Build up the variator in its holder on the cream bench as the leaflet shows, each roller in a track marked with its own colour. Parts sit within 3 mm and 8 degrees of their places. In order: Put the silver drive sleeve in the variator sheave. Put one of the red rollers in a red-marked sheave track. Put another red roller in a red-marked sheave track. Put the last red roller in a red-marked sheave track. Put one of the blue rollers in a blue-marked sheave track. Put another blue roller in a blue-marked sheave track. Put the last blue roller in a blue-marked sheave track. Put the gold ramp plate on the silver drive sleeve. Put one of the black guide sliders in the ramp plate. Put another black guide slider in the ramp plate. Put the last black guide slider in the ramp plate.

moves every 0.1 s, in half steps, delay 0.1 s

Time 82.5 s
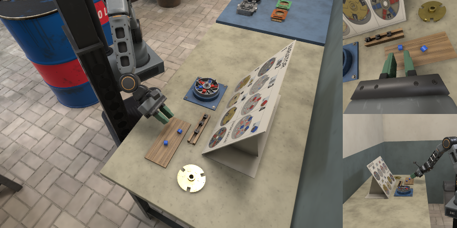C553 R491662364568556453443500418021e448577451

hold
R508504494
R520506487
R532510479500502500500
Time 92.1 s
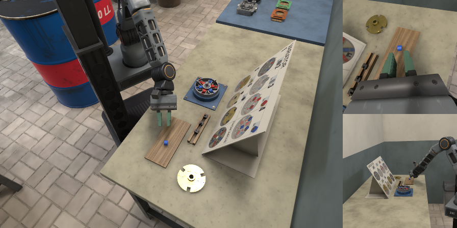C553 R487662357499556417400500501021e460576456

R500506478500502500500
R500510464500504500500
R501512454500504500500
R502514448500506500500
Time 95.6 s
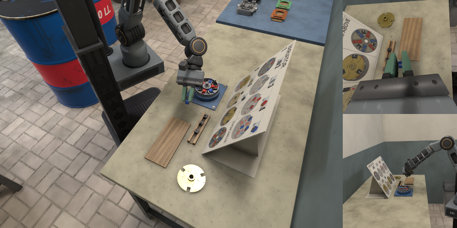C553 R510649378479557421403501526013e468574466

R560494590500516500500
R560500590502516499500
R558504588502516499500
R557510587503514501500
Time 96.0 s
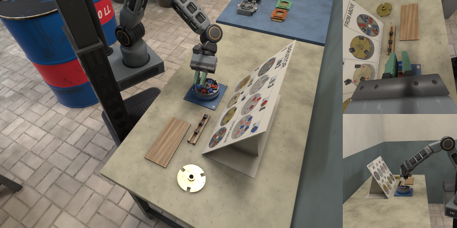C553 R524648400470558424408502538013e475575473

R553516580501514502500
R545516568500512500500
R538514554500510500500
R524510537502506499500
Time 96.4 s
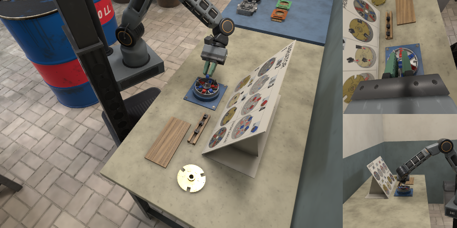C553 R533651413464558427411501545013e481578476

R514506522502504499500
R507502510
hold
hold
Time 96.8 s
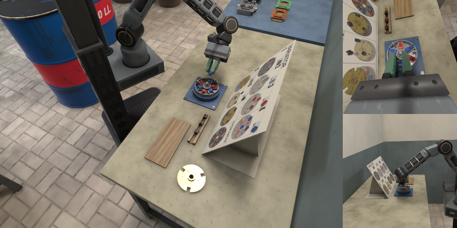C553 R536652418462559429412501547013e484579477

hold
R498506494
R495514489
R494528487
R493538490500502500500
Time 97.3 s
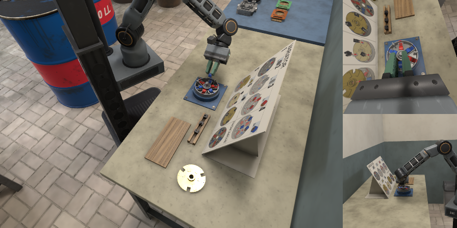C553 R535655416462559429412501547013e485580476

R497538495
R499532498
R500526500
R500520500
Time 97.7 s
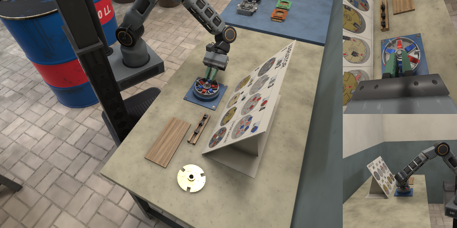C553 R534662415462559429412501548013e488583475

R500514500
R500508500
R500504500
hold
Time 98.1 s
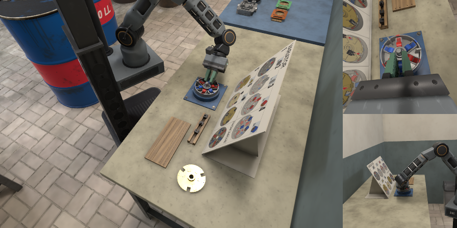C553 R534664415462559429412501548013e489583474

hold
R500500500500500500510
R500500500500500500504
hold
hold
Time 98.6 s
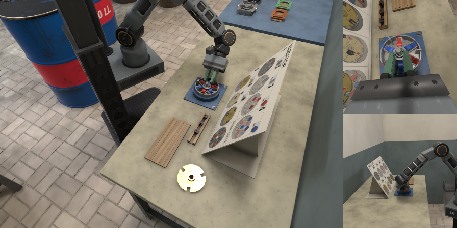C553 R534664415462559429412501548021e489583474

hold
hold
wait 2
R500492500
R500482500
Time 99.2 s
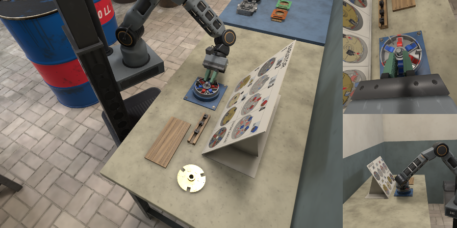C553 R534664415462559429412501548017e489583474

R500468500
R499462496
R492458481497498499500
R486458461498494501528
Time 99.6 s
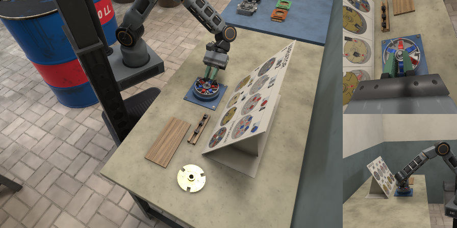C553 R534658415462559429412501548017e487581475

R476470434498490501500
R470486414498488501500
R465500403498486501500
R465506401497486499500
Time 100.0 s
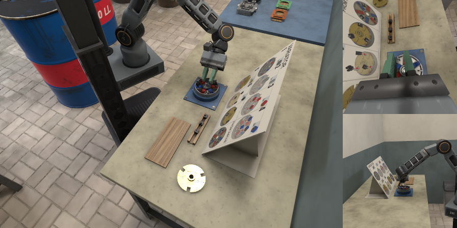C553 R530652402466558426409501542025e481579472

R464510399497486499500
R465510401498484501500
R465512401498484501500
R465512401497484499500
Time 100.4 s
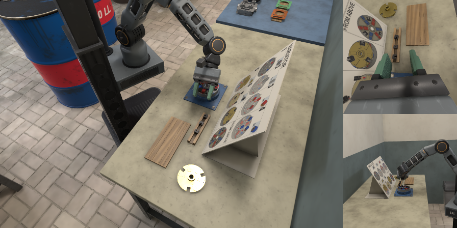C553 R522654381473557422406501533045e478580464

R469512398496484501500
R470512400496486501500
R473514398498486501500
R475514397497484499500
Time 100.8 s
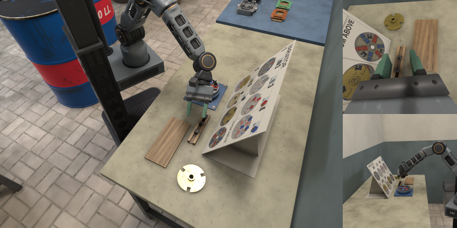C553 R515656357482555418402501522045e476585452

R482516397497484499500
R487516396497486499500
R493518399497486499500
R498518406497486499500
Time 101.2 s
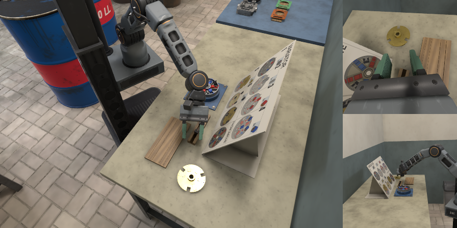C553 R511659338490554416401501513045e475592443

R502516420497488499500
R503512436497490499500
R502508456
R501506473500496500500
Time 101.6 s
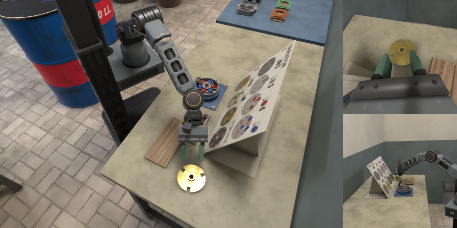C553 R511662320497552415400501504045e475604432

hold
hold
R503500501
hold
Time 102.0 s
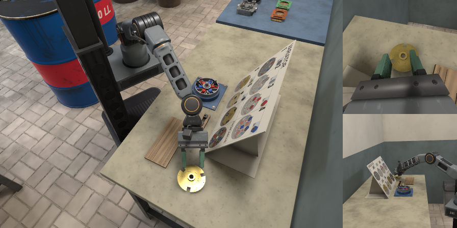C553 R511663318498553415400501503045e475606431

hold
R498504494
R496510483
R492518474
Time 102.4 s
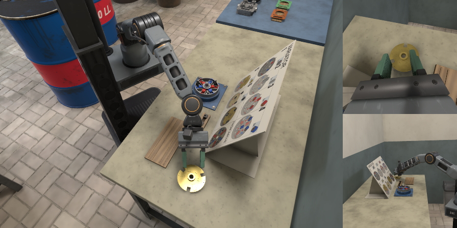C553 R511664317498553415400501503045e475608430

R492522469
R492524474
R496524483
R500518493
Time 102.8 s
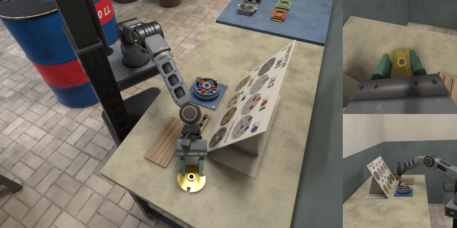C553 R509668312498553415400501503045e475613426

R501512497
R500506500
hold
hold
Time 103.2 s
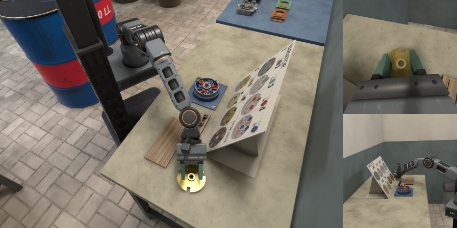C553 R509671311498553415400501503045e475616425

R500500500500502500460
R500500500500502500460
R500500500500500500460
R500498500500500500460
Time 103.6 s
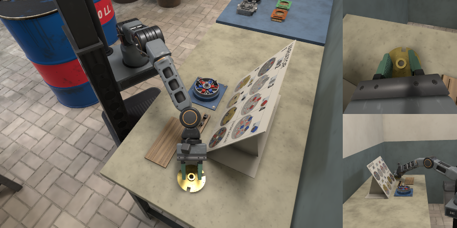C553 R509671311497553415400500504035e475616425

hold
hold
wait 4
R501494502
R501486502
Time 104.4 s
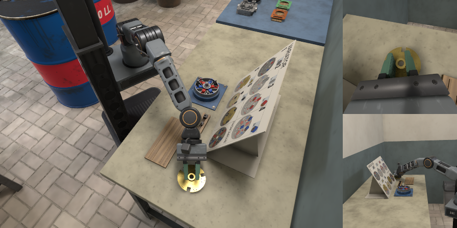C553 R509671311497553415400500504025e475616425

R500476500
R498466501
R500450507
R503436519500498500500
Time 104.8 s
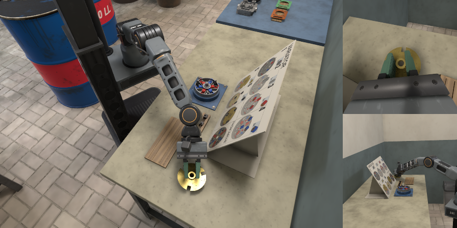C553 R509667311497553415400501504025e475614426

R509434547500496500500
R514442575500496500500
R517460594500494500500
R521478604500494500500
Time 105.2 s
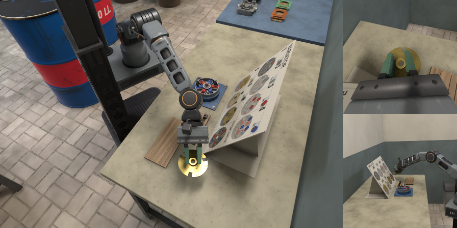C553 R511654320499552415400501501025e473600434

R521492608500494500500
R522498610500494500500
R521502608500492500500
R521502608500492500500
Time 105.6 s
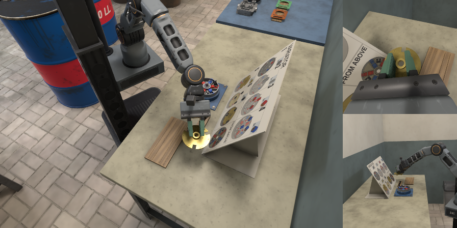C553 R516651344504552415400501496025e471583451

R521502608503494501500
R521502608503494501500
R522502610500494500500
R522502610500494500500
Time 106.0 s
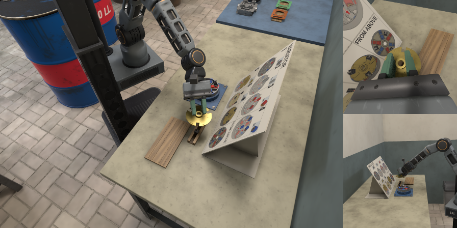C553 R520651364508553415400501491025e469577460

R521502608500492500500
R520502607500492500500
R521502608500494500500
R521502608501494502500
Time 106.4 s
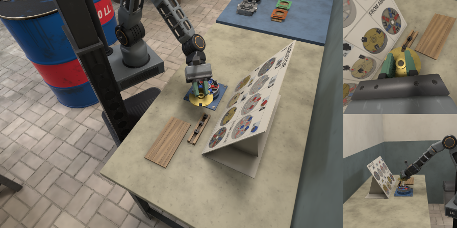C553 R524651387513552415401501486025e466572472

R522500605501494502500
R520500599502494499500
R517502584502494499500
R514502568500494500500
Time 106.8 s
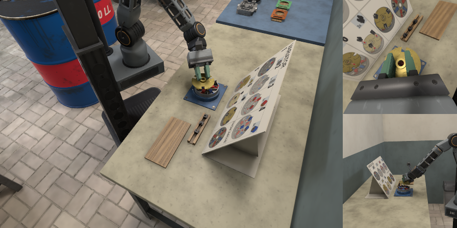C553 R529651409516552416402501482025e463569481

R509502547
R506500527
R503500512
hold
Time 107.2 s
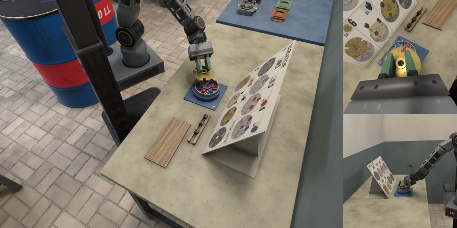C553 R531651420518552417402501479025e461568484

hold
hold
R501502490
R504502481
R508504466
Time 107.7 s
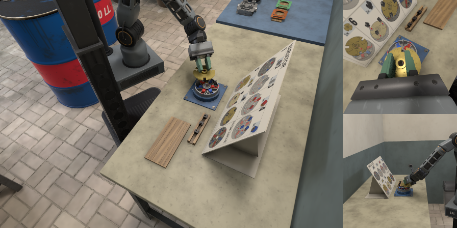C553 R531651420518552417402501479025e462569484

R510504457
R508508458
R507510467500498500500
R503514483
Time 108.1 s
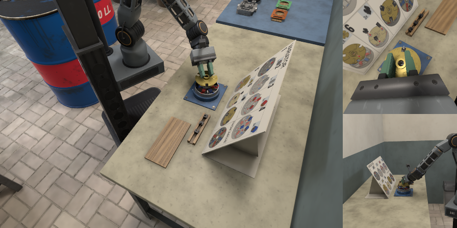C553 R533652412518553417402501479025e465570480

R501514494
R500516500
R500518500
R500518500
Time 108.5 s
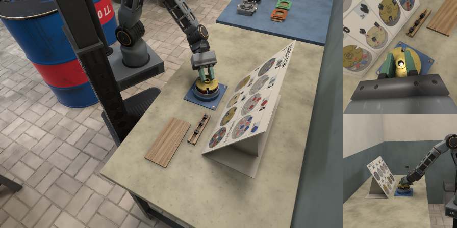C553 R533656409519553417402501478025e468571478

R502520499
R500514500
R500510500
hold
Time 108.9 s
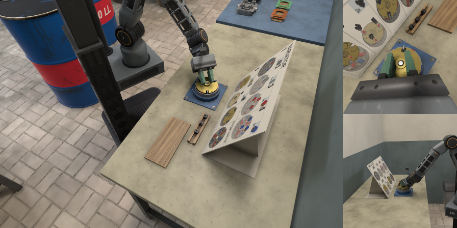C553 R533660409519553417402501478025e470572477

hold
R502504499500500500510
R502504499500500500509
hold
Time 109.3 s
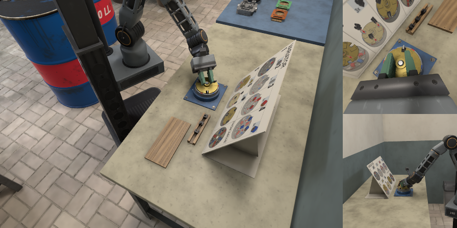C553 R533660409519552417402501478025e471572477

hold
hold
hold
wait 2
R500492500
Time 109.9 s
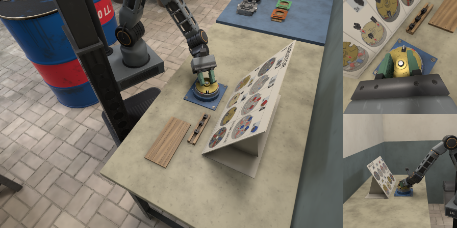C553 R533660409519552417402501478034e471573477

R500486500
R500476500
R498472497500502500500
R492474477502510499500
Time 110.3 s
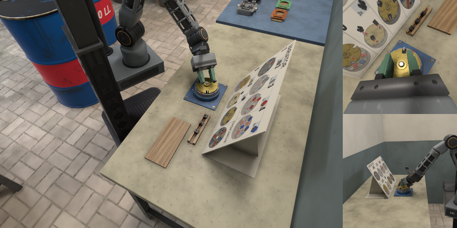C553 R533656409518552417402501479034e468571478

R487482451503520501503
R481496428503528501500
R477508414503534501500
R475516408503538501500
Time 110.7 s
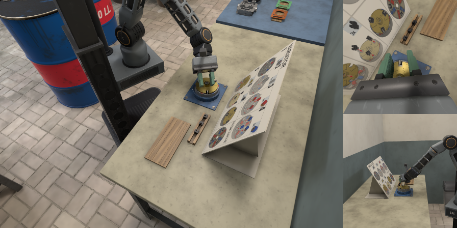C553 R530654398506554416400501494034e470573475

R474520407503538501500
R474522407503538501500
R475522408503538498500
R477522410503536498500
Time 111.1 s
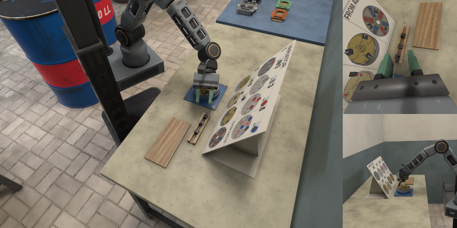C553 R524659376480557420403501525037e480582460

R477520414502536499500
R480516429502530499500
R485514445502524499500
R489508462500516500500
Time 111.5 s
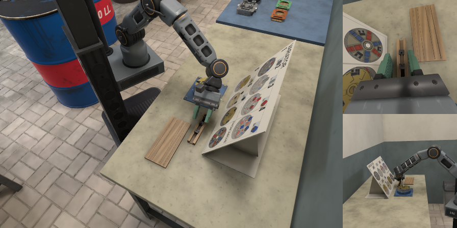C553 R520663362465558427410501544037e484591451

R493506476500510500500
R498500489
hold
hold
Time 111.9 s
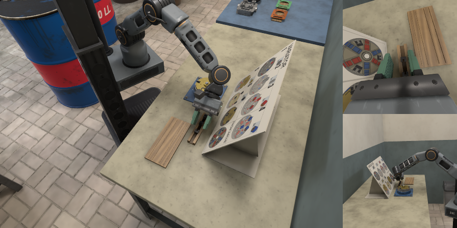C553 R519664357460559430413501550037e486596447

R500500500
hold
R494506494
R486512490500498500500
R484520487
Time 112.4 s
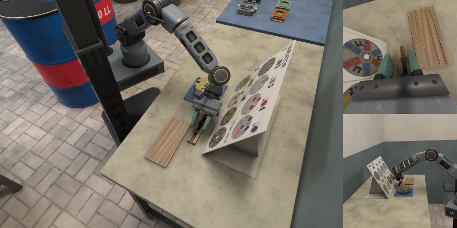C553 R518665356461559429413501549037e485596446

R486522490500498500500
R491520494
R496512498
R500506500
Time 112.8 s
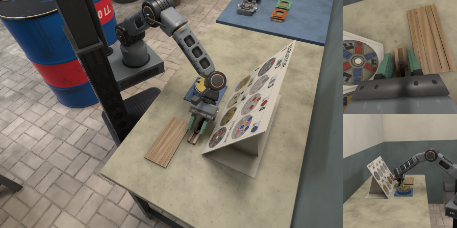C553 R516669354461559429413501549037e485597445

hold
hold
R500500500500500500463
hold
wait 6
